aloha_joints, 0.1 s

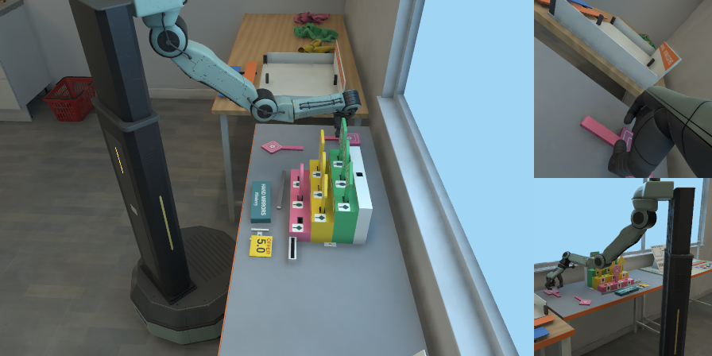R joints 32 41 53 38 -85 -77, 703 -231 40, 3 3 -100, 71 71 4, 20, tips 22 29 128, 23 84 130, 8 52 90, -13 48 80. Torso joints 602. Base. Camera -528 -1167 994, 51 59 -63, 75 -66 -1
[0.556, 0.723, 0.920, 0.666, -1.484, -1.348, 0.17, 0.022, 0.029, 0.128, 0.023, 0.084, 0.130, 0.008, 0.052, 0.090, -0.013, 0.048, 0.080, 0.602, 0.000, 0.000, 0.000]

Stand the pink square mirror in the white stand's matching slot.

[0.555, 0.720, 0.948, 0.664, -1.503, -1.332, 0.18, 0.022, 0.028, 0.128, 0.023, 0.084, 0.130, 0.008, 0.052, 0.090, -0.013, 0.048, 0.080, 0.586, 0.000, 0.000, 0.000]
